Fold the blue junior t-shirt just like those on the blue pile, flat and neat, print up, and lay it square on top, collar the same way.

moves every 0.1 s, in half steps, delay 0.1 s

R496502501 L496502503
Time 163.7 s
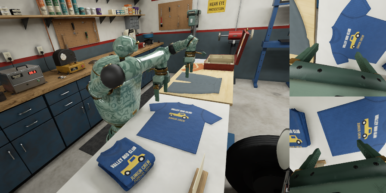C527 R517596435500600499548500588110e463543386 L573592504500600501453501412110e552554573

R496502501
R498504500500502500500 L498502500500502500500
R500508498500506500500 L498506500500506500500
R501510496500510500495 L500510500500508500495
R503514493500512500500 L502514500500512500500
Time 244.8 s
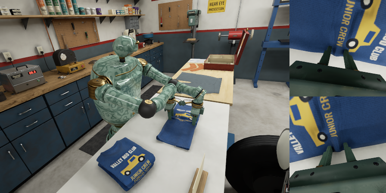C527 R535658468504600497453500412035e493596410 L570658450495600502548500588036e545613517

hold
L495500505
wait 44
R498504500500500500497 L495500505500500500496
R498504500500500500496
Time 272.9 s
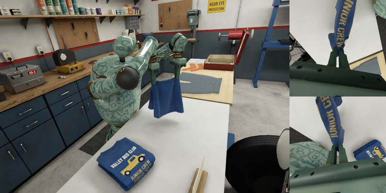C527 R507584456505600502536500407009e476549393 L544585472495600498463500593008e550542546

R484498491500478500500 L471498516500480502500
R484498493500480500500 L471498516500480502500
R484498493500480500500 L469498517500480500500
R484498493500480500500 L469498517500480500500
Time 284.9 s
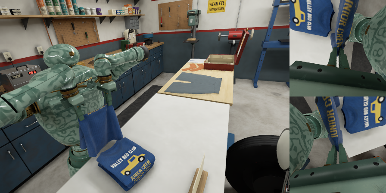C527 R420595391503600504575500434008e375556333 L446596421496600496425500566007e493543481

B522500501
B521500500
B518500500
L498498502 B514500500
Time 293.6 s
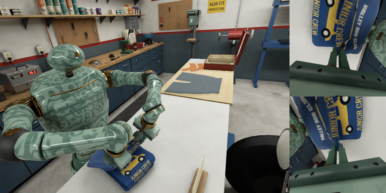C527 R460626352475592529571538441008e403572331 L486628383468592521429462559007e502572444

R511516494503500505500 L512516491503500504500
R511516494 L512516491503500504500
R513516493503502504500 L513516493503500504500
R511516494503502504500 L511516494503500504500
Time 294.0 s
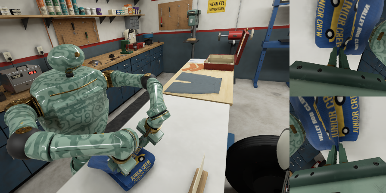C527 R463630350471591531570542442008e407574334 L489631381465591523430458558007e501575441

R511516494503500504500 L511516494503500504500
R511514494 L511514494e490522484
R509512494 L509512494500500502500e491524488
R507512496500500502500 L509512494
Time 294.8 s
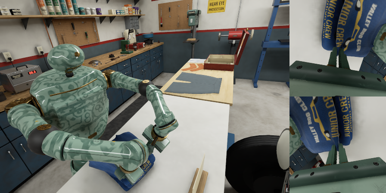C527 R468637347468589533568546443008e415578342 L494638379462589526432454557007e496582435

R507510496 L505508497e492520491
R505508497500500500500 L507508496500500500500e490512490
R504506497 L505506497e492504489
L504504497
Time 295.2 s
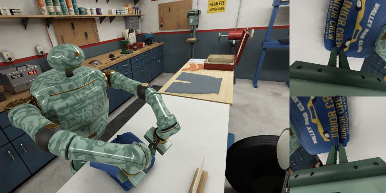C527 R469639346468589534568546443008e417580345 L495640378461588526433454557007e494585432

R502502500 L502502500500500500500
L500500500
R500500500502500502500
hold
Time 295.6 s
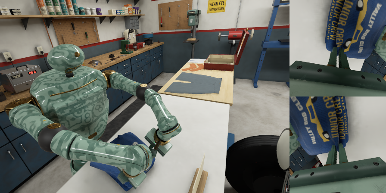C527 R470640346468589534568546443008e418581346 L495641377461588526433453557007e493585431

hold
R498496502 L500496502
R495486505497500496500 L495486505498500498500
R491476508495502495500 L490474510495500495500
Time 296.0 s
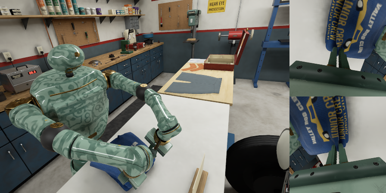C527 R470639346467588535567547443008e419581347 L496640377461588526433453557007e493585431

R486468511495502495500 L486468511495500495500
R484466513495500495500 L486468513497500495500
R486468511494500493500 L486468511497500495500
R486468511496500493500 L484468513495500495500
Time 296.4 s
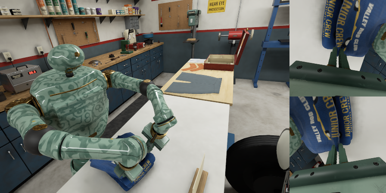C527 R467634348471590531569542441008e412576339 L493635379465591524431458559007e499581438

R482468514497500495500 L485468515495500495500
R483466516495500495500 L485468515495500495500
R483468516495500495500 L482468514495500495500
R482468514495500495500 L480466514495500495500
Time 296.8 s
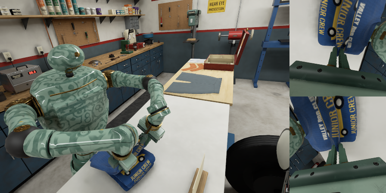C527 R464627351476593528571537440008e406571333 L490628382469593520429463560007e502577444

R481468516497500495500 L481468516495502495500
R481466516497500495500 L481468518495502495500
R479466517495502495500 L481468518497500495500
R479466519495502495500 L479464519497500495500
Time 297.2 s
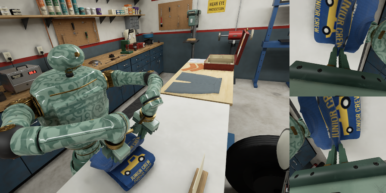C527 R460620354480595524572531438008e400568330 L486621385473595516428469562007e505572449

R478466521494500493500 L476464521495500495500
R474464524494500493500e479490488 L476464521494500493500
R472462524494500493500 L474464524494500493500
R472462524494500493500 L472464524494500493500
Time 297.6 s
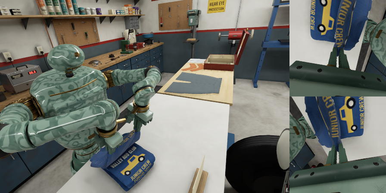C527 R456613358485597520573524436008e395564327 L482614390478597512427475563007e506567454

R472464524494500493500 L473462526494500493500
R470464524495500495500 L471464526494500493500
R470464524495500495500 L471466526494502493500
R472466524495500495500 L472466524495502495500
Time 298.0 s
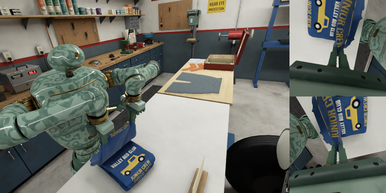C527 R450605364490598516574517435008e390561325 L476606395484598507425483564007e507560459

R474468524495500495500 L474466524495500495500
R474470524495500495500 L476470523495500495500
R476472521495500495500 L478472521497500495500
R477472519497500495500 L477474519497500496500
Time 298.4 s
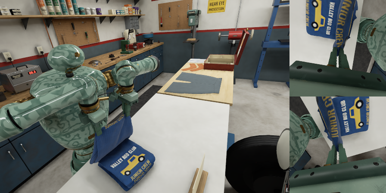C527 R444598369495599511575511435008e387557325 L470599400488599503425489565007e507555464

R479474519497500496500 L479476517497500496500
R481476518498500498500 L481476518497500496500
R481476518497500496500 L481474518497502496500
R479476517497500496500 L479476519497502496500
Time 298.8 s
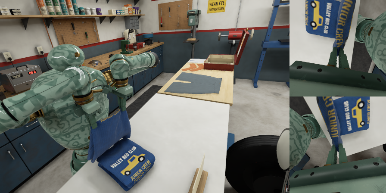C527 R440592373498600509575507435008e385553325 L466593404492600501425493565007e505550466

R479476517497500496500 L479476517497500496500
R479478519498500498500 L481476516
R481478518498500498500 L481478516498500498500
R483478516497500496500 L483480516497500496500
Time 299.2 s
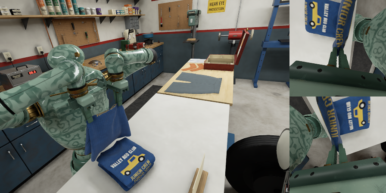C527 R435587376501600507575504434008e384550326 L462588407494600499425496566007e504545468

R482482514 L485482515
R484484511498502498500 L484484513500502498500
R488486511 L488486511498502498500e478458523
R490488510 L491488508498500498500e465436538
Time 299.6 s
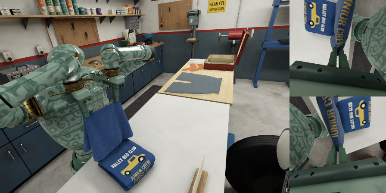C527 R432583379503600505575501434008e383548327 L458584410496600497425499566007e502541470

R491490508 L493490506e473454526
R495494505500498498500 L495496503498500500500e491488506
L498500500
hold
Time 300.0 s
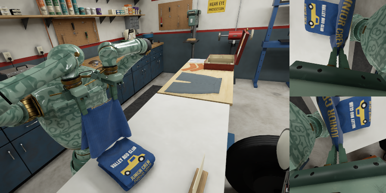C527 R430581381503600504575500434008e383546327 L457583412496600496425500566007e497533475

hold
R498498500
hold
hold
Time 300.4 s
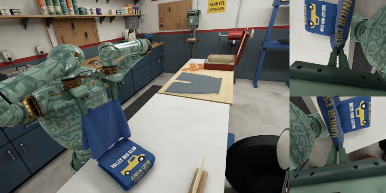C527 R430581381503600504575500434008e383546327 L457583412496600496425500566007e497533475

hold
B500505502
B500513505
B499523509
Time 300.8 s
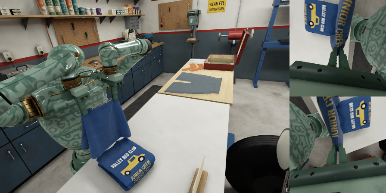C527 R431581381504600504575500434008e383546328 L457583412496600496425500566007e498533476

B499531513
B498538515
B498545518
B498550520
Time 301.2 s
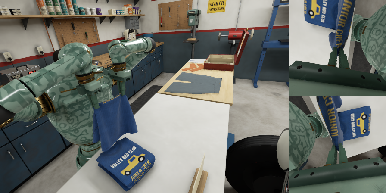C527 R442581393503600504578500437008e396546338 L467583425496600496423500563007e505533491

B498554522
B498556522
B497558523
B497558523
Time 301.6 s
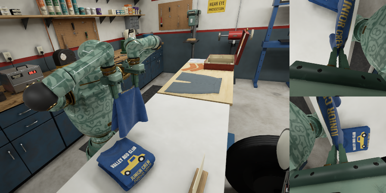C527 R460581416503600505582500442008e418546358 L483583449497600495419500558007e517533517

B497557523
B498554522
B498550520
L498498498 B498545518
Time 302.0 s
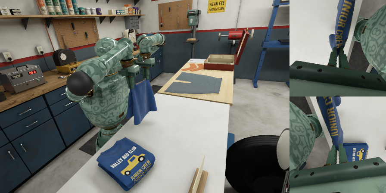C527 R478581442503600505585500448008e440546381 L499583477497600495415500552007e527533546

B499540515
B499533511
B499522510
B498510512
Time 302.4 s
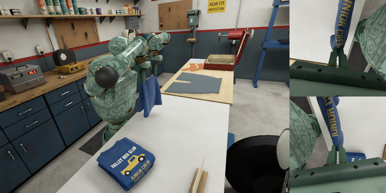C527 R491582460502600505587501451008e453546398 L510583495497600495413499549007e533532568

hold
L500504490502500500500
hold
hold
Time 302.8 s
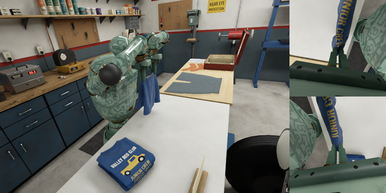C527 R492581463502600505588500453008e456546401 L510583499497600495412500547007e533531572

hold
hold
hold
hold
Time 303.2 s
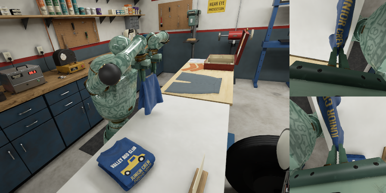C527 R491581464502600505588500453008e456546401 L510583500498600495412500547007e533531572

L496500503
hold
R496502501 L498502502
R496502501
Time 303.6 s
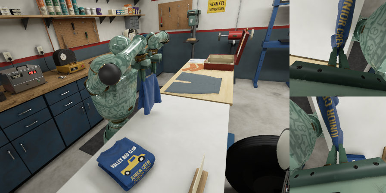C527 R491581464502600505588500453008e456546401 L510583500498600495412500547007e533531572

hold
hold
hold
hold
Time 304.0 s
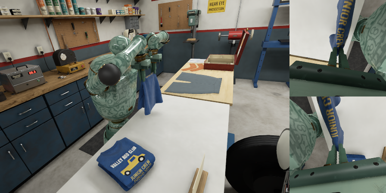C527 R491581464502600505588500453008e456546401 L510583500498600495412500547007e533531573

hold
hold
hold
hold
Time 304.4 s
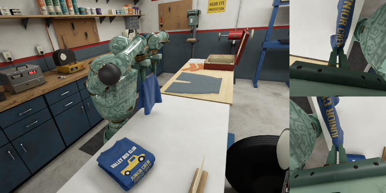C527 R491581464502600505588500453008e456546401 L510583500498600495412500547007e533531573

hold
hold
hold
hold
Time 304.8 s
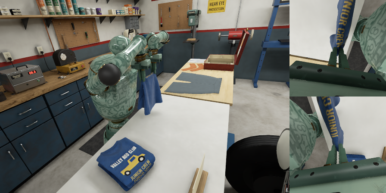C527 R491581464502600505588500453008e456546401 L510583500498600495412500547007e533531573

hold
hold
hold
hold
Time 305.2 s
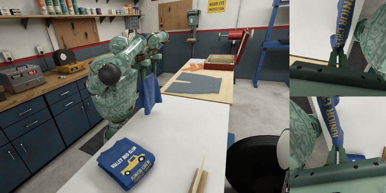C527 R491581464502600505588500453008e456546401 L510583500498600495412500547007e533531573

hold
R502516508 L499514506
R505530513 L502526512
R508536517 L505530515
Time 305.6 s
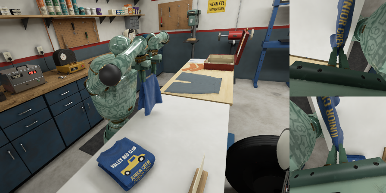C527 R492583464502600505588500453008e457546401 L510585501498600495412500548007e534532573

R507532515 L507530513
R505530513 L505530513
R505528513 L504528511
R505528513 L506526511
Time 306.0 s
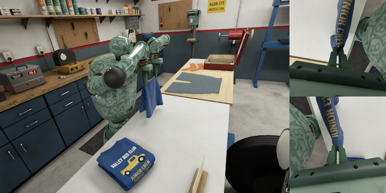C527 R494590467502600505588500453008e461550402 L512591503498600495412500547007e536536575

R504526511 L504524511
R504524511 L504524509
R504524509 L506524507
R506522507 L505522505
